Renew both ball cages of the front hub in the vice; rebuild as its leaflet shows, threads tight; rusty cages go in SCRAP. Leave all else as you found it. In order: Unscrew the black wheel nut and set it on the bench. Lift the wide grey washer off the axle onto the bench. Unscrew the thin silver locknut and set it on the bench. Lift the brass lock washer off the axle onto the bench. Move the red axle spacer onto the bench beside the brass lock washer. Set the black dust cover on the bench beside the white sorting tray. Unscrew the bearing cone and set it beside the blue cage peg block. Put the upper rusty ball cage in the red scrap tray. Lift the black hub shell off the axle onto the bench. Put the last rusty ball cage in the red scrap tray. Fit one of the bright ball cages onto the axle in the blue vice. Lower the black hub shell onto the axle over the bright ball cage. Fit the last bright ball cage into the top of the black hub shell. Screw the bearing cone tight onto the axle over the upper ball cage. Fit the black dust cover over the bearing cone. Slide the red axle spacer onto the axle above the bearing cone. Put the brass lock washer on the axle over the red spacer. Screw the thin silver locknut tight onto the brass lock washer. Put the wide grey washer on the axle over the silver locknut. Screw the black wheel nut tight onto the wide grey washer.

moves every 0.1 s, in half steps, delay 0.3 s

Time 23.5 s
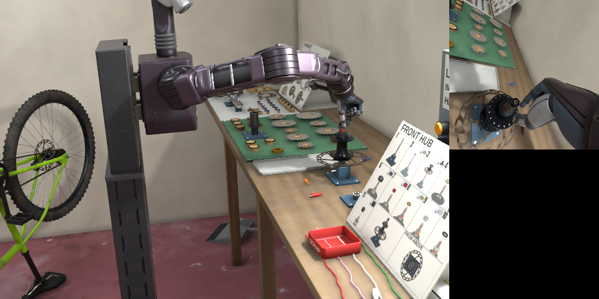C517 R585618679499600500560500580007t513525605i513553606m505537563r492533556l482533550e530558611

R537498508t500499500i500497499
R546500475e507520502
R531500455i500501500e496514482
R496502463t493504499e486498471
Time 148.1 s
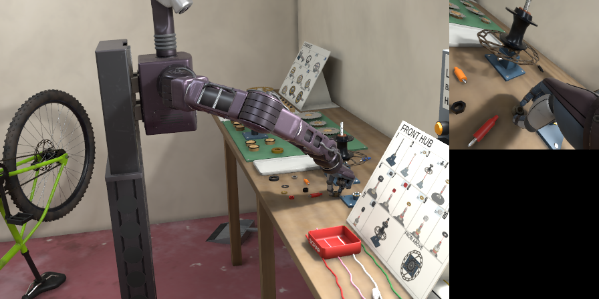C517 R572660647488597521586500551011t513523604i514556605m506537553r492535547l482534543e516582589

R498494501r500500502
R498484501
R499472503m500501501r500500502
R499462503r500500502l500500501
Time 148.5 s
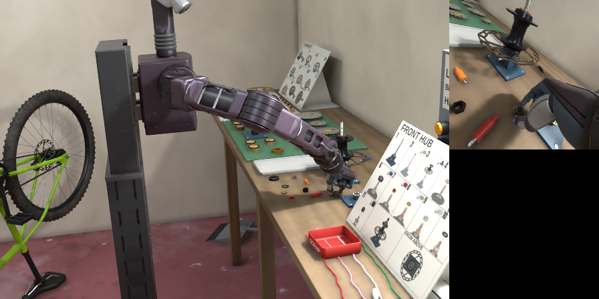C517 R572660647488597521585500552012t513522604i513557605m506536561r492534552l482533547e516582589

R499462503
R497470503r500500502
R497482503
hold
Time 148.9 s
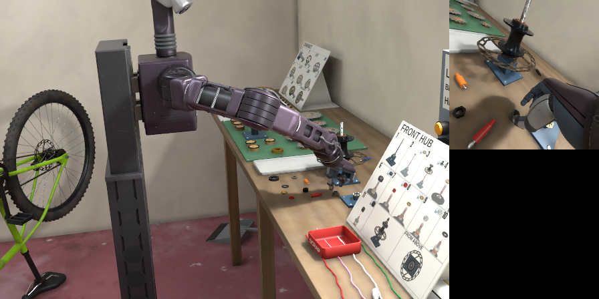C517 R572654647488597521585500552012t513522604i513557605m506537562r492534554l482533550e515580587

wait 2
Rt499498500i499502500
Rt499492502i499509502
Rt499481502i499521501
Rt500473500i500527499
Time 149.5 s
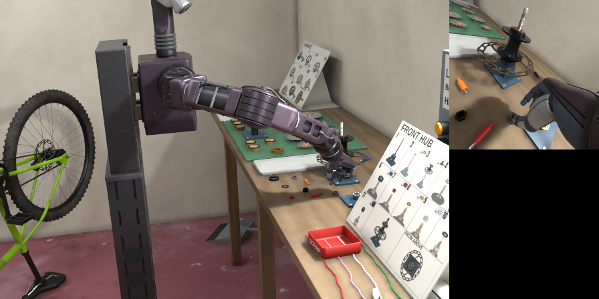C517 R572651647488597521585500552012t513522604i513557605m506537562r492534556l482533550e514579586

Rt501475497i501522496
R498498501i501513497
hold
hold
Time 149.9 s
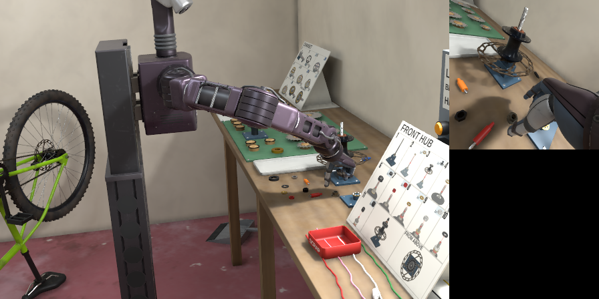C517 R572651647488597521585500552046t512501606i512581606m506537562r492534556l482533550e514579586

hold
R499484503t500508500i500491501
R499468504t500514496i500488497
R500452506503500501500t500516489i500488493
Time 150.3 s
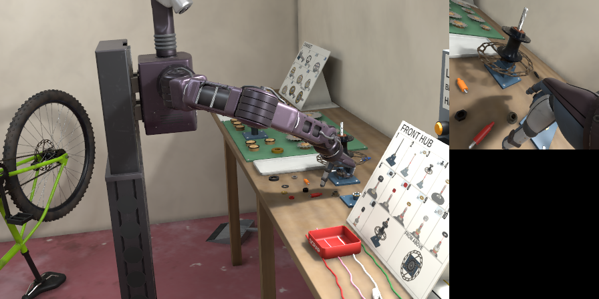C517 R572651647488597521585500552061t513490603i513589604m506537562r492534556l482533550e514579586

R498448507t500513488i500488487
R501444508503502501500t500511491i500490490e492476494
R502444512503500503500t501511496i501490494
R504446518503500503500t501510498i501490498
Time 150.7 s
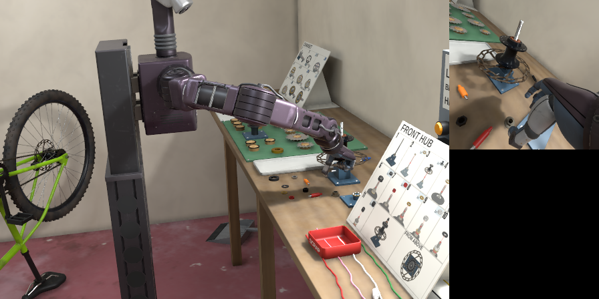C517 R572645648487597522585500552038t513505597i513575600m506537562r492534556l482533550e513577585

R503448520503500503500t501505499i501495499
R504450524t500502500i501495500
R506452530503500501500t499499500
R508456533503500503500t499499500
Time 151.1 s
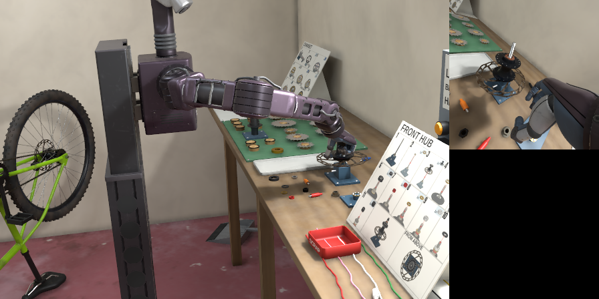C517 R573633650486596524586500552019t514517591i514562592m506537562r492534556l482533550e512573585

R511458538505500502500t500502500i500499500
R513462542505500502500t500502499i500497499r500500499
R512468547t501502500i499500500r500500499
R513474548503502501500r499500500e525482527
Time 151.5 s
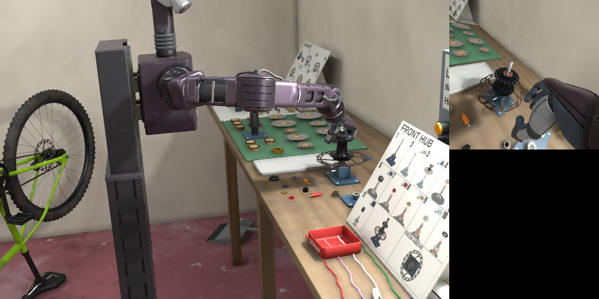C517 R575624656484595526586500552018t513518591i514559592m506537562r492534556l482533550e514570587

R514480550503502503500r500500501e526482531
R512484551505500502500e527486533
R512486553
R514490552503500501500
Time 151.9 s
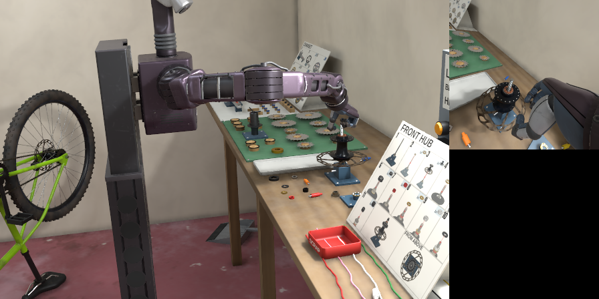C517 R578618665483594528586500551015t514520591i514558592m506537562r491534555l482533550e519567592

R515494554
R513502548503500501500
R510510541
R504528524
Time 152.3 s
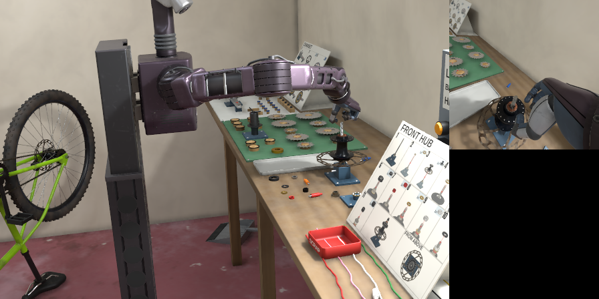C517 R581615676481593531586501551015t514520591i514559592m506537562r492534556l482533550e525564600

R500544511
R498550501502502499500
R498548501
R498538501
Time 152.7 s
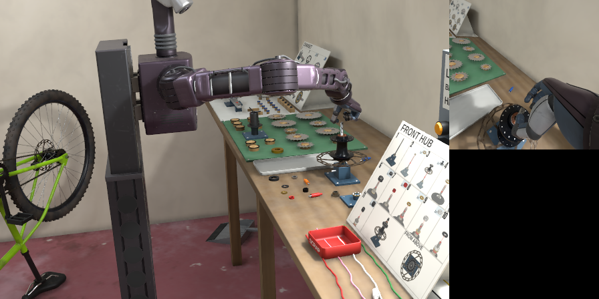C517 R583619683481593532586501551015t514520591i514559592m506537562r492534556l482533550e529565606

R497524503e504506505
R496512501
hold
hold
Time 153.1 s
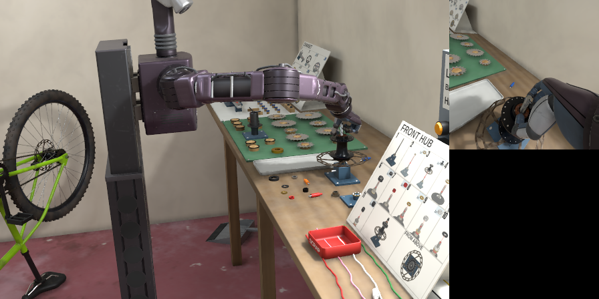C517 R583628683481593532586500551015t514520591i514559592m506537562r492534556l482533550e530570606

Rt499500500
hold
Rt500505500i501495500
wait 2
Rt500499500i500499500
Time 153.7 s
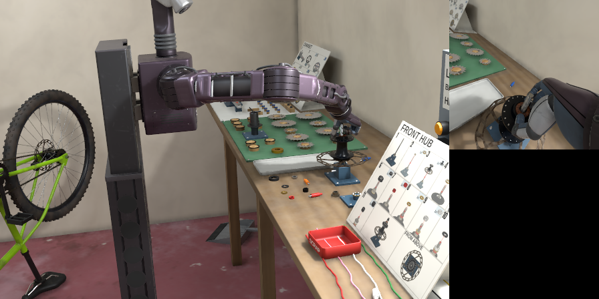C517 R583629683481593533586500551015t514520590i514559591m506537562r492534556l482533550e530570607

Rt499502499i500496499m500500499r500500498l500500499
Rt500503498i501496498m500500497l500500498
Ri501495498r500500497
Rt500505499m500500497l501500498
R499500503t500504499m500500497r500500498l501500498
hold
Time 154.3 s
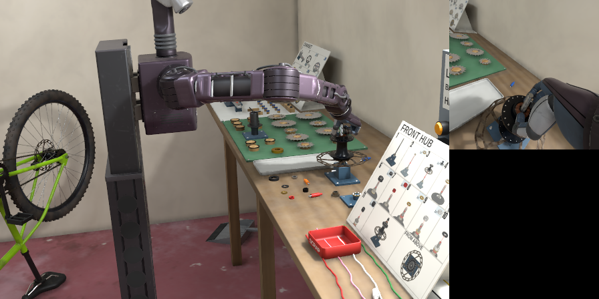C517 R583629683481593533586500551012t515522590i515556591m506537560r492534554l482533549e530570607

Rm500500497r500500498l500500498
R496498501
Rm500500498r500500498l500500498
Ri500496499r500501498
R499494503t500502499i500497499l500501499
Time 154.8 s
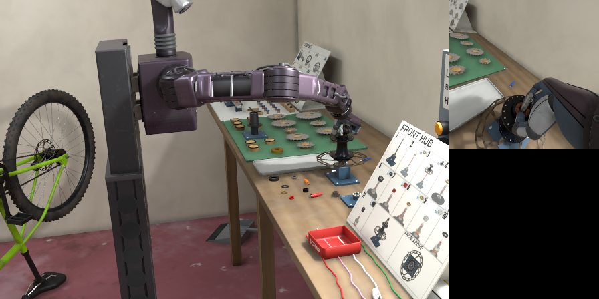C517 R583629683481593532586500551012t515522590i515556591m506537556r492534552l483533546e530570607

R499490503m500500501l500501500
R499478503m500500502r500501501l500500501
R498466501
R499456503
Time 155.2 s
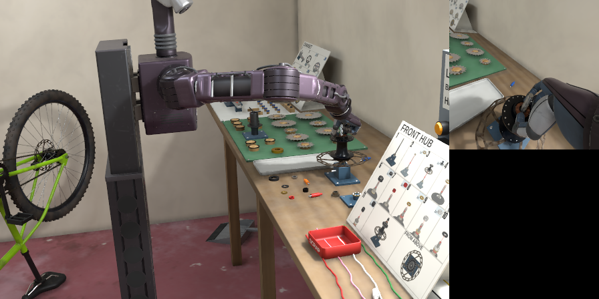C517 R583629683481593532586500551012t515522591i514556592m506537555r492534549l482534545e530570607

R499454503
R499456503
R499468503
R499480503
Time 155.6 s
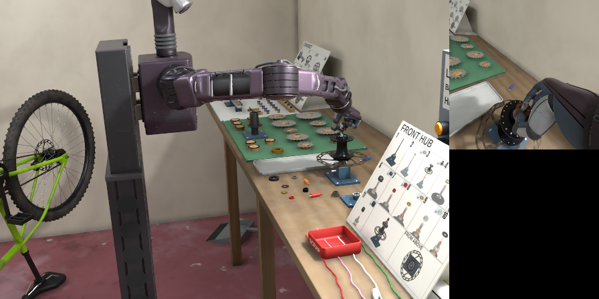C517 R583623683481593532586500551012t515522591i514556592m506537556r492535550l482534545e530567606

hold
hold
hold
R493490487498502501500
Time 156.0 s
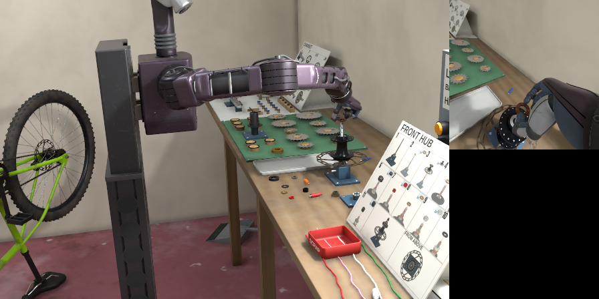C517 R583616683481593532586500551012t515522591i514556592m506537556r492535550l482534545e529565606

R489482470498504501500e484484478
R482484436496510499500
R476492409494514500500
R469498384492520501500
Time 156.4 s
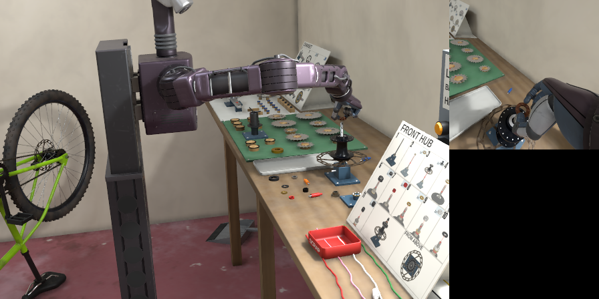C517 R583615681481593532587501550012t515522591i514556592m506537556r492535550l482534545e529565605

R468500373489524500500
R467502370489530500500e419508427
R467506370487532500500t500503499i501496499
R467508372485534501500t500504499
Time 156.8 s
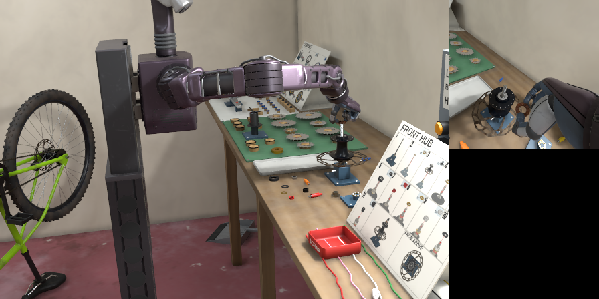C517 R578614661485594530592502539012t515522591i514556592m506537556r492535550l482534545e519563593

R467510372485534501500i501495498m500500499r500500499l500501499
R469514369485536501500t500505498
R469518369484538502500m500500498r499500498
R469522371484538502500l500500499
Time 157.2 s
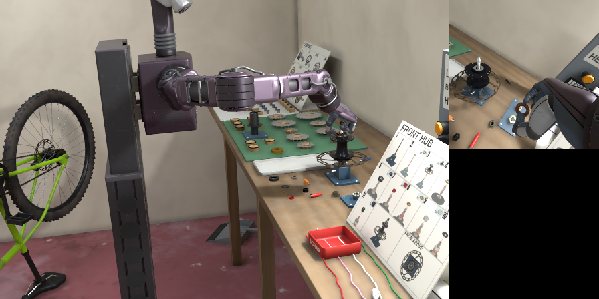C517 R572615634492597525598504517012t515522591i515556592m506537556r492535550l482534545e502566579

R469526371484538502500
R470532373485536501500
R471540375485534501500
R471550377485534501500e449532495
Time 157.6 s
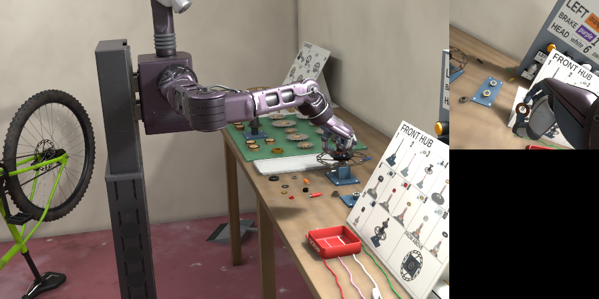C517 R566619607497599517599505490012t514522591i515556592m506537555r491535549l482534544e486575571

R473560382485532501500e456530496
R477576398487528500500
R481586416487526500500
R486588441489520500500e504490499
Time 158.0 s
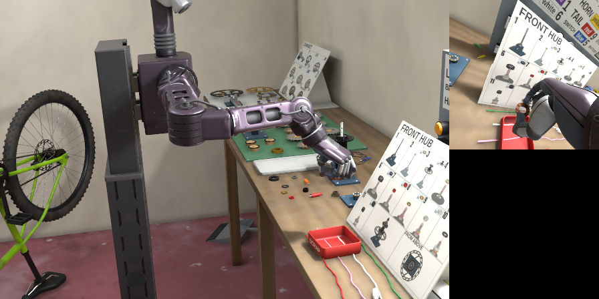C517 R560628581499600508594503466012t514522591i515556592m506537554r491535548l482534544e473581569

R492578465494514500500e519482500
R495560485496508499500e523484500
R499536496497506499500e520490502
R501518502t501504498r500501500
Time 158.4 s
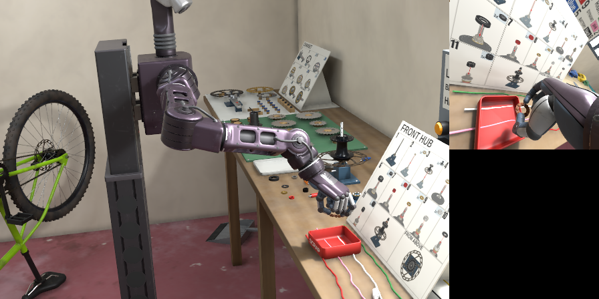C517 R556645565500600501587501451012t514522591i515556592m506537554r491535548l482534544e470583568

Rt501503499i500497499m500500501r500500501l501500501
hold
Rt500503499m500500502r500500502
Rr500500501l500500501
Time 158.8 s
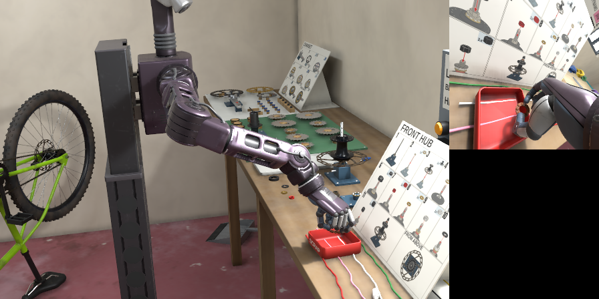C517 R556652563500600500586500448012t515522591i515556592m506537554r491535548l482534544e474581569

R497504503
R492516507498502501500
R489528510
R492536507500502500500
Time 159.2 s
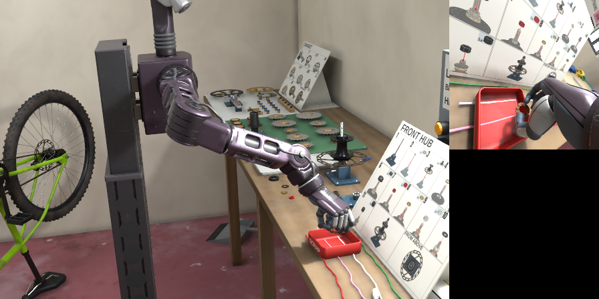C517 R556652563500600500586500448012t515522591i514556592m506537556r491535550l482534545e474581569

R495536504
R499534503
R499522503t500502499i500498499
R501510502t501500500i500499500
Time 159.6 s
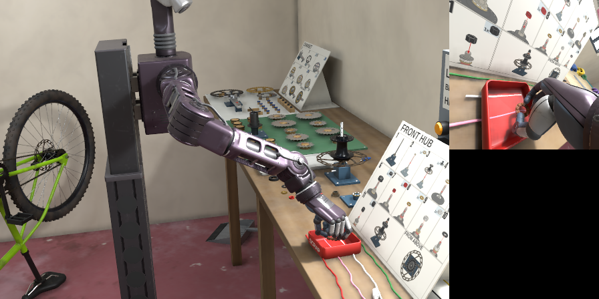C517 R554658564500600500585500447012t515522591i514556592m506537556r491535550l482534545e475581569

R499502503500498500500t500498500i500502500
Rt500496500i500504500
Rt499497500m500500501
Rm500500503r500500502l500499502
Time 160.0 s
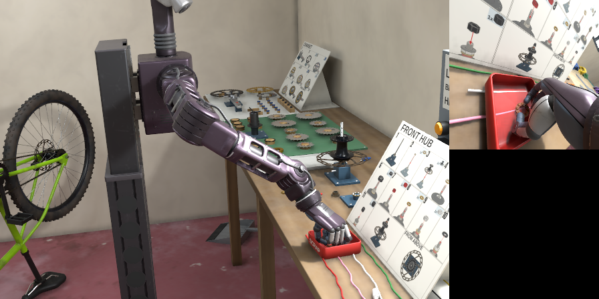C517 R555663565500600500585500447012t515522591i514556592m506537556r491535550l482534545e478581569

Rm500500504
R501496502t499500500m500500504r500500503l501499503
R501486502l501499502
R501472502
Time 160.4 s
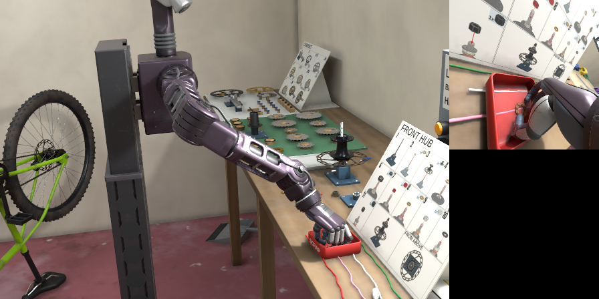C517 R554663565500600500585500448017t515519591i514560592m506537558r491535551l482534546e478581569

R498456501m500500501r500500501l500500502
R498450501l500500501
R499456503r500500501
R499470503r500499501
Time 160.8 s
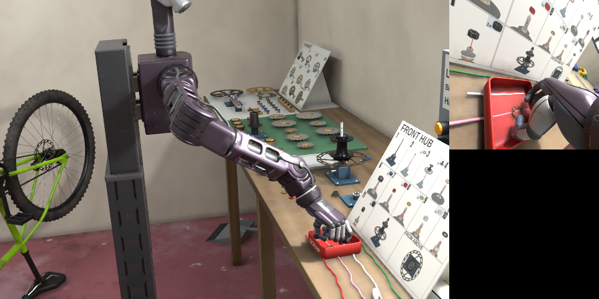C517 R555659565500600500585500448017t514519591i514560592m506537561r491535553l482533549e477581569

R501486502
R501494502
hold
hold
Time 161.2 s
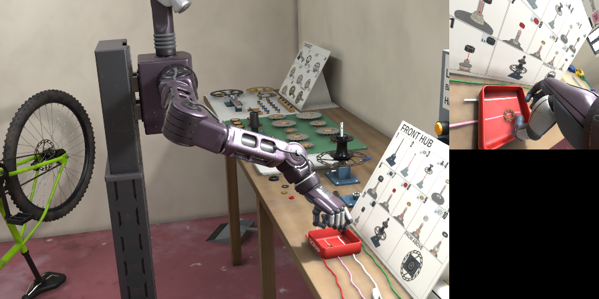C517 R554651564500600500585500448017t514519591i514560592m506537562r491534555l482533550e472581568

hold
Rt500498503i499504504m499500504r500500501
Rt500491510i500512511m499504519r500498511l501499504
Rt500480513i502523512m498523537r499507533l501501522
Rt501476509i503522508m498543537r496537546l498520539
Rt499480503i504516502m497544524r498557534l493549533
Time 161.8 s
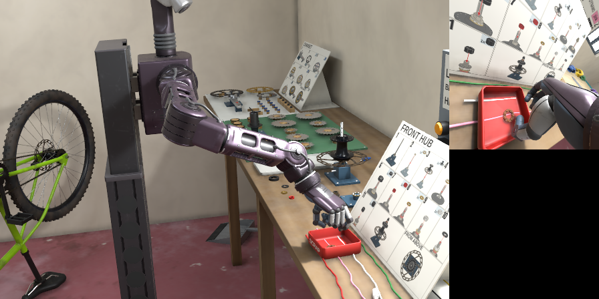C517 R554651565500600500585500448019t514517592i514562594m505537564r491534556l482533550e472581568

Rm501533507r499545515l492551516
Rm501517500r501525500l497533500
Rt499498500r501509499l500514495
Rm500503500l501507496
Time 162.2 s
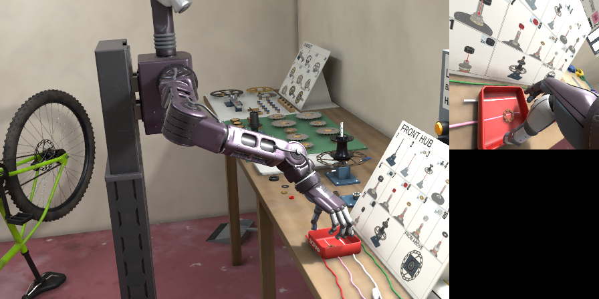C517 R554651565500600500585500448078t514493604i517588605m502578606r489574604l478562592e472581568

R501490502500498500500
R501474504500496500500
R503448514500490500500
R506422528500482500500
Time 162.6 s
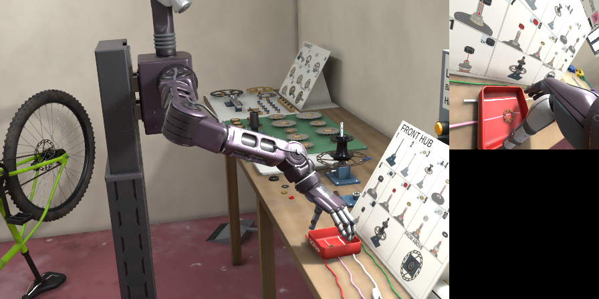C517 R554651565500600500585500448081t512490603i518588605m503590605r490589603l477585588e472581568

R511408549500474500500
R515406573501468502500
R523416594501462502500
R525430608503458501500
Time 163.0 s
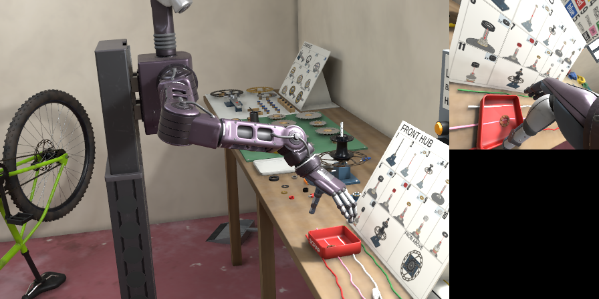C517 R555639568500600500590500456081t512490603i518588605m503590605r490590602l477586587e469581568

R529442617503454501500
R527454620503452501500
R529462623502450499500
R529468625502448499500
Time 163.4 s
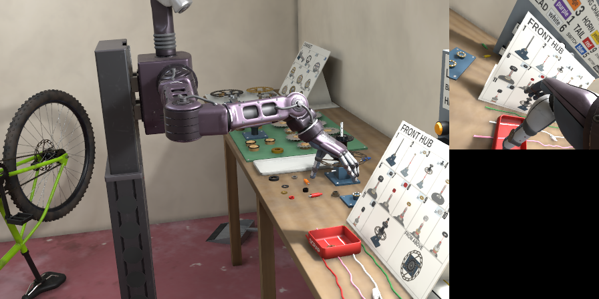C517 R560622587500600501598501482081t512490603i518588605m503590605r490590602l477586587e472579568

R529474625503448501500
R528480628503448501500
R528484628503448501500
R528486628503448501500e586480546
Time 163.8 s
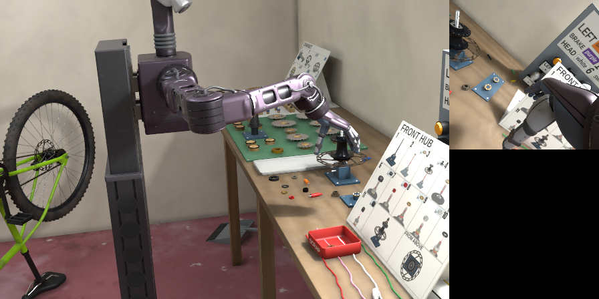C517 R566615612499600501598501518081t512490603i518588605m503590605r490590602l477586587e485576571

R530488627504450501500e587478554
R529490630504452499500
R528492628502456499500
R528494626502460499500
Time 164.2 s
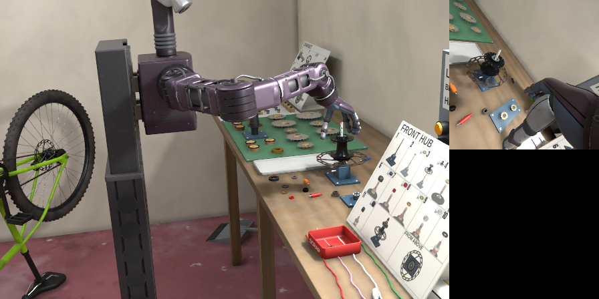C517 R572612638497600502585502553081t512490603i518588605m503590605r490590602l477586587e502572578

R526496620502466499500
R523500608502472499500e558498575
R518504587502480499500e544494565
R513506566502486499500e533504552
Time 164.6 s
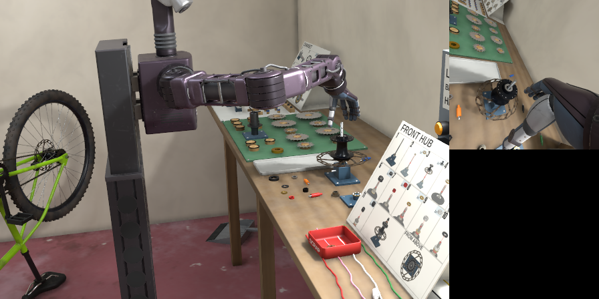C517 R578610665496600502564501576081t512490603i518588605m503590605r490590602l477586587e520569593

R506518540502492499500e519514529
R502536516499496498500e508518512
R499556504499498498500e503524501
R498568501
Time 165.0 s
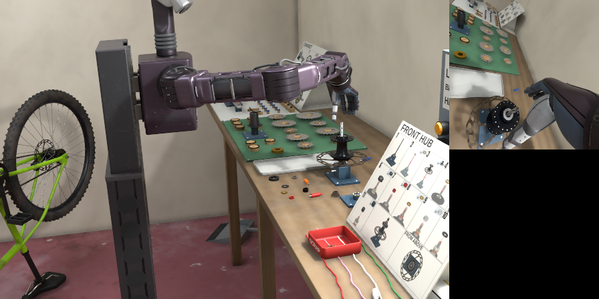C517 R582612681495600503553501585081t512490603i518588605m503590605r490590602l477586587e530569607

R496570501
R496564501
R496548501
R498532501
